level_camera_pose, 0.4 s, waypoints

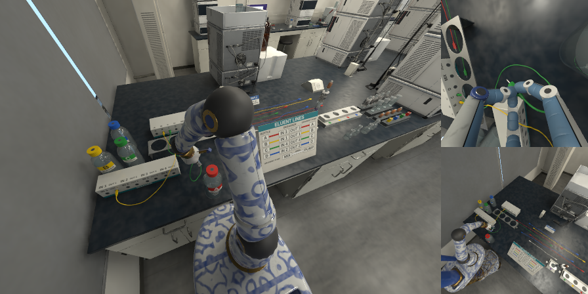R -136 641 472, 5 91 41, -32 40 -86, 1, tips 0 -4 139, 10 2 142, -11 2 143. Base. Camera 795, 0 75 66, 100 0 0
R466660368505591541468540414001t500500500i500500500m500500500 B500500500

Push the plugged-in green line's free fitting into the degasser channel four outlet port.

R451669358486581556507558419018t500512491i472487476m529487476
